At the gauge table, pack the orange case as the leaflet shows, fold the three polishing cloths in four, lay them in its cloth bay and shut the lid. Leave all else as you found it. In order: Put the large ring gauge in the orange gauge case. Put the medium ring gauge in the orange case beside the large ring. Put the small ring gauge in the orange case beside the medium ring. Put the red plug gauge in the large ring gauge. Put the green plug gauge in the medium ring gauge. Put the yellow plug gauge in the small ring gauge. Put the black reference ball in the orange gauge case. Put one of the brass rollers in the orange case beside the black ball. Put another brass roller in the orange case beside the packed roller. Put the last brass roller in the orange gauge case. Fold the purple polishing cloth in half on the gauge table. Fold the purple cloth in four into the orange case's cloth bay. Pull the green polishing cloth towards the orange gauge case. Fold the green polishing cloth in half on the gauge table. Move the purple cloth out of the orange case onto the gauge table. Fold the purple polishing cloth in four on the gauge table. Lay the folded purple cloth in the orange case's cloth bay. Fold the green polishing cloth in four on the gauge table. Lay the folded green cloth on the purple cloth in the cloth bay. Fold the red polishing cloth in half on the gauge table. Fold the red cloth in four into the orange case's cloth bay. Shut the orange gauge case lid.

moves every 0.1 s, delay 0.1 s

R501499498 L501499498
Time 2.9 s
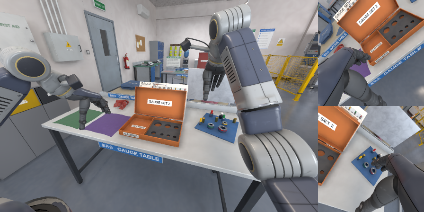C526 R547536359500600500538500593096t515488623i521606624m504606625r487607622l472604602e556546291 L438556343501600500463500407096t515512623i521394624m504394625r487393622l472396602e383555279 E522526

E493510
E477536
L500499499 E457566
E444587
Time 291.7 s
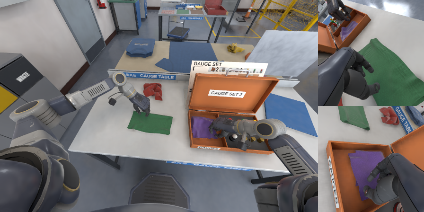C552 R571638313500600500435500576002t516534623i516558623m507544573r490540565l479539558e615593222 L474634341500600500406500534014t515474625i515433625m507457574r490460566l479461559e396578300 E505552

R506499501500517499500 L490505498501497500500
R506499501500517500500 L491505499500497500500
R507501502500516500500e495505495 L491506500500497500500
R507501502500516500500e495506497 L492507499500497500500
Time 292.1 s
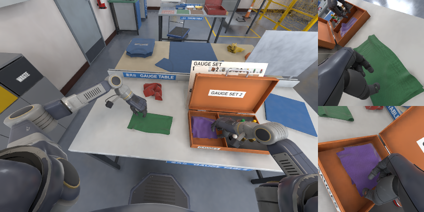C552 R574637314500600500457500590012t515528624i516565625m507544575r490540566l478539560e612596219 L470636341500600500405500530014t515474625i515433625m507457574r490460566l479461559e393580297 E505552

R507502501500517500500 L492508498500497500500
R507502501500517499500 L492509498500497500500
R506503500500516499500 L493509499500496500500
R505504500500516500500 L493510500500496500500e496503493
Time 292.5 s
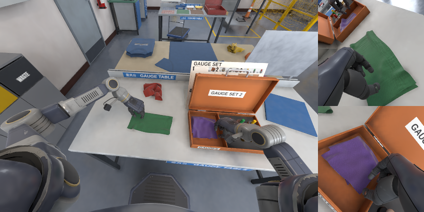C552 R577638315500600500482500598012t515528625i516565625m507544575r490540566l478539560e609600217 L467640340500600500403500526014t515474625i515433625m507457574r490460566l479461559e392582294 E505552

R503506500500515500500 L494510499500496500500e497502495
R501508499500513500500e493508501 L495509498500497500500
R501509499500510500500e499502501 L496506499500497500500
R501509499500507499500e501500501 L497504499
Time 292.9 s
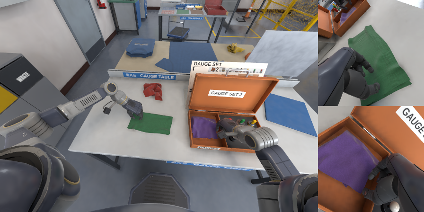C552 R579641315500600500504500600012t515528625i516565625m507544575r490540566l478539560e605605217 L464644340500600500402500520014t515474625i515433625m507457574r490460566l479461559e390583291 E505552

R500506499500504499500e500500501 L499502499
hold
L500500499
hold
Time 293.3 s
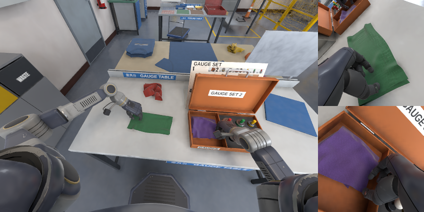C552 R579644315501600500511500599012t515528625i516565625m507544575r490540566l478539560e604605217 L463646340500600500402500518014t515474625i515433625m507457574r490460566l479461559e390584290 E505552

hold
R500500500e504498502
R500501501e507495504 L500500499
R500501501e508493504
R499501501e508492504 L500501499
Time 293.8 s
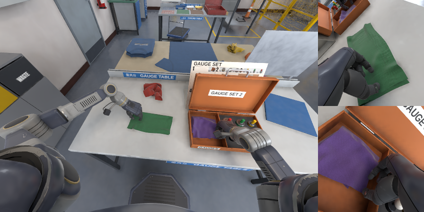C552 R579644316501600500511500599012t515528625i516565625m507544575r490540566l478539560e606604217 L463646340500600500402500518014t515474625i515433625m507457574r490460566l479461559e390584290 E505552

hold
hold
hold
hold
hold
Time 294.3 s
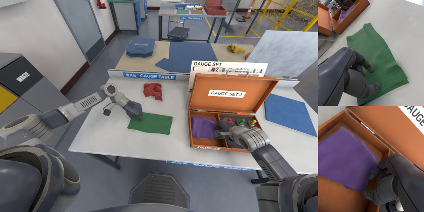C552 R579645316501600500511500599012t515528625i516565625m507544575r490540566l478539560e608602218 L463646340500600500402500518014t515474625i515433625m507457574r490460566l479461559e390584290 E505552

hold
R499499499
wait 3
R500501499 L500500500
R500502499 L500502500
R500502499 L500503499
R500502499 L500503499
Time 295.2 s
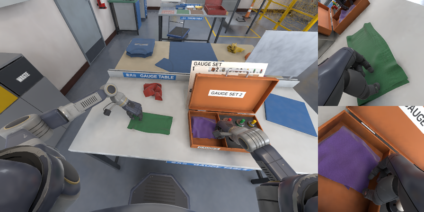C552 R579645316501600500511500599012t515528625i516565625m507544575r490540566l478539560e608602218 L463646341500600500402500518014t515474625i515433625m507457574r490460566l479461559e390584290 E505552

R500502499 L500503499
Ri499500500 L500504499
R500503500 Lt500499500
L499503499
R501502499i500501500
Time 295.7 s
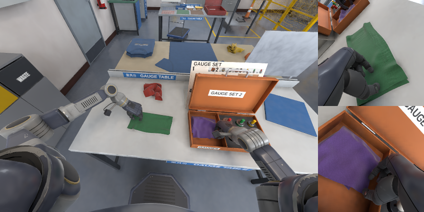C552 R579645317501600500511500599012t515528625i515565625m507544575r490540566l478539560e608602219 L463647341500600500402500518014t515474624i515433625m507457574r490460566l479461559e391585291 E505552

L500503499
hold
hold
Ri500502501
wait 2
R500503499
Ri499502500
Rt500503500i500499500 Lt501499500
Rt500505500i500495500 L495503500
Rt500505500i500496500 L489503501
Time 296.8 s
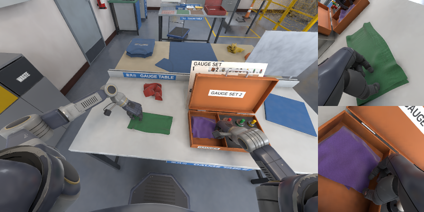C552 R579645317501600500511499599011t515529625i515565625m507544575r490540566l478539560e608602219 L463647341500600500402500518014t515474624i515433625m507457574r490460566l479461559e391585291 E505552

Rt500505500i501495500 L483503503i499500500
R500502498t500505500i501495500 L477503504
Rt500505500i501495500 L474503504t500503500
Rt500505500i501495500 L473503504t500504500i500501500
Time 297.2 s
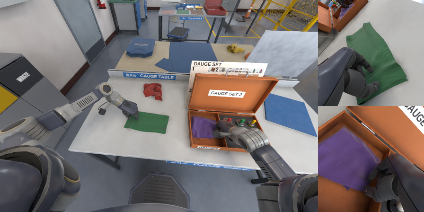C552 R579645317501600500511499599002t515535625i516560626m507544575r490540566l478539560e607602219 L456647342500600500402500518011t515471624i515432625m507457574r490460566l479461559e389585288 E505552

R500503499t500505500i501494500 L474503505t500505501
Rt500505500i500494500 L474503505i500502500
Rt500506500i500494500 L474503504t500504501
Rt500507499i501493498 L474503504
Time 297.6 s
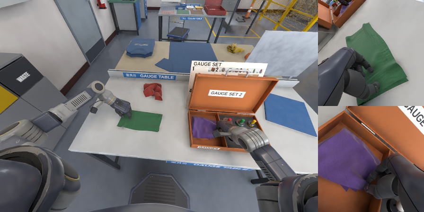C552 R579645317501600501511499599000t515539625i516555626m507544575r490540566l478539560e607602219 L445647345500600500402500518013t515472624i515432626m507457574r490460566l479461559e387585286 E505552

Rt500508499i501496499 L474503504
Rt500507498i501493498 L473503505t500504501
Rt502518493i503482493m500500497r500500498l501500498 L473503505i501502500
R501503499t503527487i505472487r500500497 L474503504
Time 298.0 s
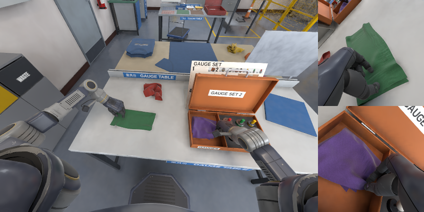C552 R579645317501600500511500599000t515540626i516554626m507544575r490540566l478539560e608602219 L434647347500600500402500518014t515473624i515432626m507457574r490460566l479461559e386585284 E505552

Rt504532485i506468484m500500497l501500497 L474503504
R500502499t503533485i505469484m500500497r500500497l501500497 L474503504t500504501
Rm500500497r500500497 L474503504
Rm500500497l500500498 L474503504
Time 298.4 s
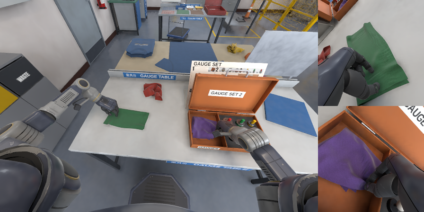C552 R579645317500600500511500599000t513540625i517550625m507544571r490540562l479539556e608602219 L424647349500600500402500518014t515474624i516433626m507457574r490460566l479461559e386584284 E505552

Rt505534485m500500497r500500497l500500498 L474503505i499501500
R501503499m500500497l500500498 L474503504
Rm500500497r500501497l500501498 L474503504i499500500
R501502499t506534485i506471484m500500497l500501498 L475503504
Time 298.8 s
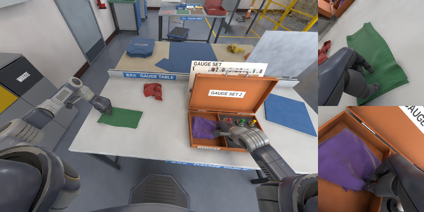C552 R579645317500600500511500599000t513540625i517549625m507544567r490540559l479539554e608602219 L413647351500600500402500518014t515474625i515434626m507457574r490460566l479461559e386583285 E505552

Rm500500497 L477503504
Rr499501498l500501499 L479503503i500500499
Rm500501498l500501499 L484503502
L488503502
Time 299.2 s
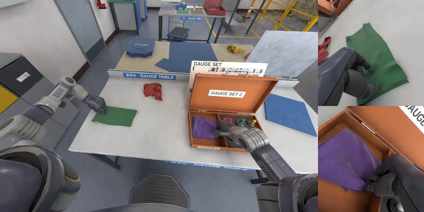C552 R579645317500600500511500599000t513540626i517549625m507544564r490541557l478541552e608602219 L404647353500600500402500518014t515474625i515433625m507456574r490460566l479461559e387582288 E505552

Rr500502499l500501499
L497503499t499504501
Li500499501
hold
L499502499t499507500i500497500
R499497500500500500500e506494502 L499497499500499500500t500517500i500487500
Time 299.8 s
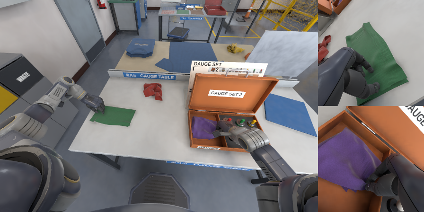C552 R579645317500600500511500599000t513540626i517550625m507545563r490543556l478542551e608602219 L402647353500600500402500518014t515473625i515433625m507456574r490460566l479461559e388581289 E505552

R498490500e513486506 L499489499t500527498i500477499
R496481500502499500500t506534485e512486506 L501480498501498499500t501520499i500483500
R494474500e509491507 L503475497501496499500t500506500i500493500
R492472500502499500500e507494509 L504476498500495500500t500497500
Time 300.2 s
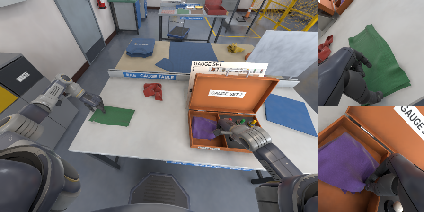C552 R578641316500600501511499599000t512540626i517549625m507545563r490543556l478542551e612598219 L402642353500600500401500517046t515496624i515414625m507456574r490460566l479461559e386580287 E505552

R492472500503499500500e506495510 L506480499498494500500t500495500
R492473502503499500500e506496511 L508484498497492499500t500497500
R492473502503499500500e506495513 L511485498496490499500
R491472501503499500500e506494513 L513486498496488499500
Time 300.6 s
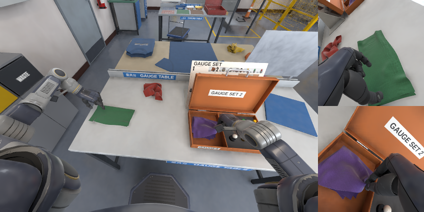C552 R574628317500600505509495599000t512541626i517549625m507545563r490543556l478542551e614595224 L404633352500600498400501507042t515493624i515414625m507456574r490460566l479461559e383577284 E505552

R491473500504499500500e505495513 L514487497495487499500
R491473501504499500500e506494515 L515488497494487499500
R490473501504499500500e506493517 L516488498493486499500
R489473502505499499500e506493518 L517489498493486499500
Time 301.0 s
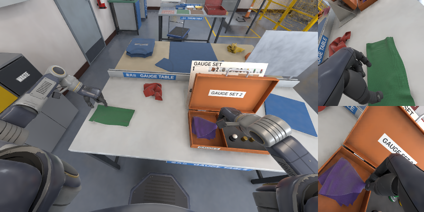C552 R570616319500599510508490599000t512541626i517549625m507545563r490543556l478542551e617593230 L411628351503599490401501488042t515492624i515414625m507456574r490460566l479461559e382576281 E505552

R489473502505499499500e507492520 L517491497493486499500
R488474501505499500500e506491520 L516492497494487498500
R488474501505499500500 L515492497494487498500
R488474502505499500500 L515493497494488498500
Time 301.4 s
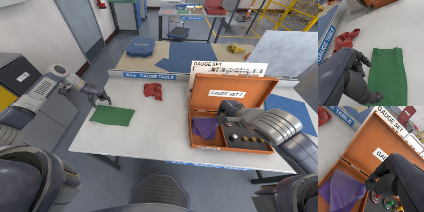C552 R565604320501598518506482598000t510541625i517548625m507545563r490543556l478542551e620589238 L418623350508598481406501467042t515492624i515414625m507456574r490460566l479461559e381576279 E505552

R487475502505499500500 L514494497494489498500
R486476502505499500500 L513494497494490497500e498497498
R485477502505499500500 L513494497495490497500
R485476502505499500500 L512494497495489497500
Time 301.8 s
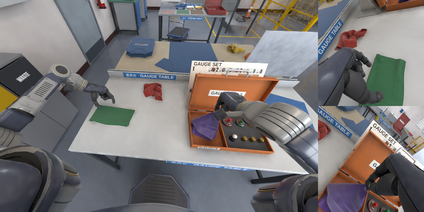C552 R559593321501597525504475597000t510542625i517548625m507545563r490543556l478542551e621584249 L425621349515595473413500451042t515492624i515414625m507456574r490460566l479461559e380575277 E505552

R484475502506499500500e500479529 L512494497495489496500
R483476503506499500500t510525488i504482489 L513494496495490495500
R482477503505499500500i503485490 L513494496494490495500
R481477503505499500500 L512495497494490495500
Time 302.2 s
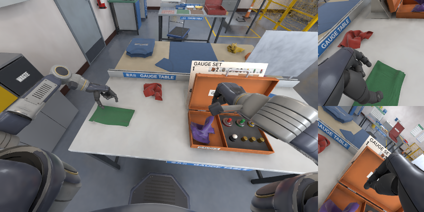C552 R552582323501594534503466594000t508551622i519537620m507546562r490543556l478542551e621575263 L431618348525592469422500437042t515492624i515414625m507456574r490460566l479461559e379576275 E505552

R480478503505499500500t507492503i498513505m500499502r500500501l501499501 L512496496495490494500
R480480503505499500500m500498506r500498505l501498504 L512496496495489494500
R479481503505499500500t509514494i502492496e485476529 L512495496495489494500
R478483503505500500500t509516493i502489494m500499502r500500501l500500501e486468526 L512496495496490493500
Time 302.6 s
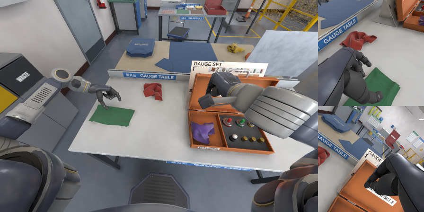C552 R543572325500591540501460591000t508549622i519541622m506545563r490542557l479541552e616565277 L436616347538586466433500426042t515492624i515414625m507456574r490460566l479461559e379578272 E505552

R478486504504500500500t507494502i499510504m500500497r500501497l500501498e487464520 L512497495496490493500
R477489504503500500500t506492503m500499501r500500499l500501500e485462517 L512497496495490493500
R476490503503500500500t506492504i499512504m500499505r500499503l501499503e482462516 L512498496495490492500
R475491504t506494503m500499507r500498506l501498505e476471519 L512498495495490492500
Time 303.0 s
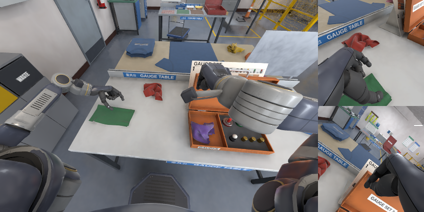C552 R533566328500589546501454589000t508549622i519541622m506545565r490542558l478541553e609550287 L442614345552579467446501416042t515492624i515414625m507456574r490460566l479461559e378582267 E505552

R474492504502500500500t506495503m500500507r500499506l501499504e475480521 L512498495496490492500
R475494504502500500500i500508502l500499503 L511499496496491492500e500507489
R478495503502500500500t505496502m500500503l500500502 L510500496496492493500
R483497502r500500501 L508500496497494495500
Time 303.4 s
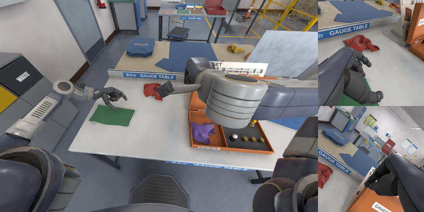C552 R521562330500587549501451587000t507547623i519543623m506544572r490540564l479539558e598539296 L448613344566569471459501409042t515492624i515414625m507456574r490460566l479461559e379585262 E505552

R488498501i501508502r500500501 L506499497498496497500
R494499500t505496501m500500501 L504499498499498498500
L502500498500499499500
Rt504496501
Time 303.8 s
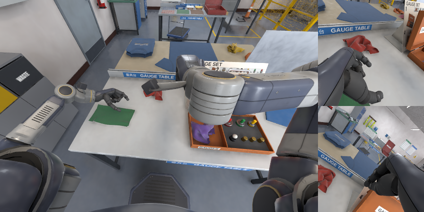C552 R515562331501587549501451587000t508547623i519543623m506544574r490540566l479539559e591537300 L451613343572564473465499406042t515492624i515414625m507456574r490460566l479461559e379587259 E505552

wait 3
Ri501508502
R502500499t503496502 L501499499
hold
hold
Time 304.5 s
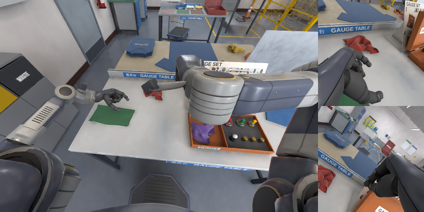C552 R516562331500587549501451587000t508546623i520544623m506544574r490540566l479539559e591537300 L451613343572564473466500406042t515492624i515414625m507456574r490460566l479461559e379588259 E505552

hold
L501499499
hold
hold
hold
hold
Ri501507502
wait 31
Rt500497501i501508502
Rt499487503i501519505m499500510
Rt499474504i503539505m499507530
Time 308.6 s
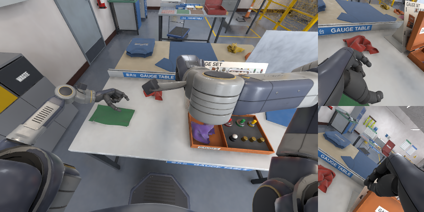C552 R516562331500587549501451587000t508543624i521547624m506544574r490540566l479539559e591537300 L451613343572564473466500406042t515492624i515414625m507456574r490460566l479461559e379587259 E505552

Rt502458501i504547502m499535547
Rt503457497i504540497m501555540
Rt505469496m501550522
Rt504482496i501514496m500529504
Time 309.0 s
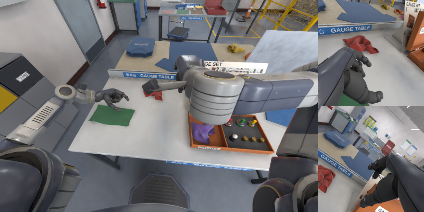C552 R516562331500587549501451587075t510500626i525595627m506583624r490540566l479539559e591537300 L451613343572564473466500406042t515492624i515414625m507456574r490460566l479461559e379587259 E505552

Rt503492498i500508498m500515500
hold
hold
R503500498t501501500i499499500m500500499
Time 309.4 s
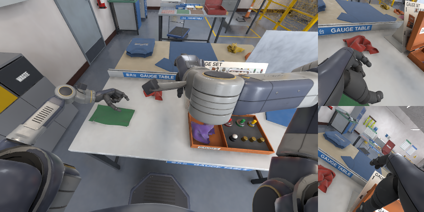C552 R516562331500587549501451587096t514487623i525605625m506605626r490540566l479539559e591537300 L451613343572564473466500406042t515492624i515414625m507456574r490460566l479461559e379587259 E505552

R510503497499500500500t501509502i499489501m500491500
R519508495498500500500t501513502i499485501m500489500
R528513494496500500500t501515501i499487500m500488500e529515481
R534517493495501500500t501512500i500489500m500488500e536518474
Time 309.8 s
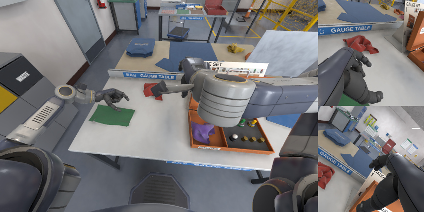C552 R523565330501589546501454589079t515500625i524591625m506595625r490540566l479539559e600541295 L451613343572564473466500406042t515492624i515414625m507456574r490460566l479461559e379588259 E505552

R536520492495501500500t500509500i500488500m500488500e538522468
R536521492494501500500t500512500i500488500m500488500
R534521492494501500500t500513500i500488500m500488500
R533522493494501500500i500488500m500488500
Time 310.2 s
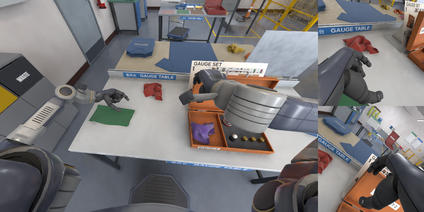C552 R537574327501592540502460592055t515511625i524579625m506582625r490540566l479539559e612549284 L451613343572564473466500406042t515492624i515414625m507456574r490460566l479461559e379588259 E505552

R532523493494502500500t500509500i500488500m500488500
R532524493494502501500t500509500i500495500m500489500e518524453
R532525493493502501500t500509500i500496500m500495500
R532526493493502500500t500504500m500496500
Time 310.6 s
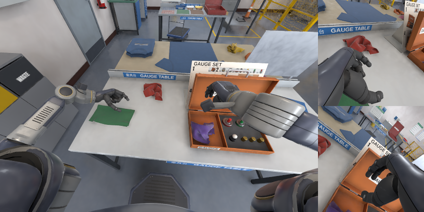C552 R551585324501595531505469595030t515523625i524567625m506568626r490540566l479539559e622562265 L451613343572564473466500406042t515492624i515414625m507456574r490460566l479461559e379588259 E505552

R531528493493502500500t500500499i500499500m500499500
R529529493493503500500t500505498i499496499m500496498e503518458
R527530493493503501500t500502500i500499500m500499500e499514462
R526530494493503501500e497513467
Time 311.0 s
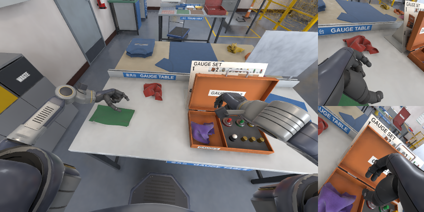C552 R564598321502598520508480598022t515527624i523565625m506565625r490540566l479539559e625571244 L451613343572564473466500406042t515492624i515414625m507456574r490460566l479461559e379588259 E505552

R523531494493503500500i500502500e497512473
R520533495493503500500i500501500e496512479
R518535495494503501500e494512482
R516535495495503501500e493513484
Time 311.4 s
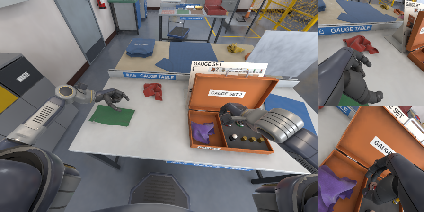C552 R574612319501600509513491599023t515528624i524566625m506565626r490540566l479539559e623577231 L451613343572564473466500406042t515492624i515414625m507456574r490460566l479461559e379588259 E505552

R513533496495503501500e495511489
R510529496496502500500
R506523497497502500500
R504516498498501500500
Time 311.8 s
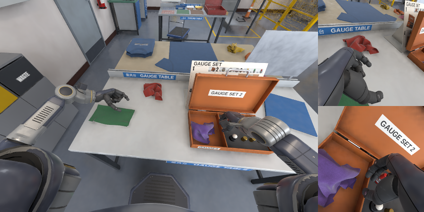C552 R579627317500600502517498599023t515528624i524566625m506565626r490540566l479539559e620583225 L451613343572564473466500406042t515492624i515414625m507456574r490460566l479461559e379588259 E505552

R502507499499501500500
hold
hold
R500500499
R499500498t500501500m500499500
